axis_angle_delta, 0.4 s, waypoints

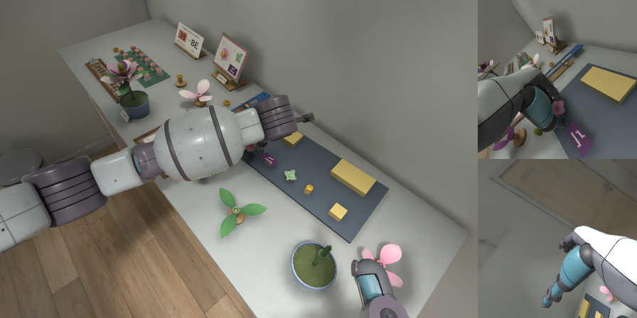R 706 39 1286, 70 71 7, 71 -71 2, 119, tips 21 -14 152, 30 130 154, 6 130 155. L 826 532 887, -1 3 -100, -2 -100 -3, 38, tips 22 -28 153, 30 -86 155, 6 -86 154. Camera 557 100 1473, 28 54 -79, 89 -45 1

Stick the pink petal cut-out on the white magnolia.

right position: 0.0 0.0 0.0; thumb: 0.0 0.0 0.0
left position: 0.0 0.0 0.2; gripper: 2.3; thumb: 0.0 -0.3 0.0; index: 0.0 0.3 -0.1; middle: 0.0 0.2 0.0
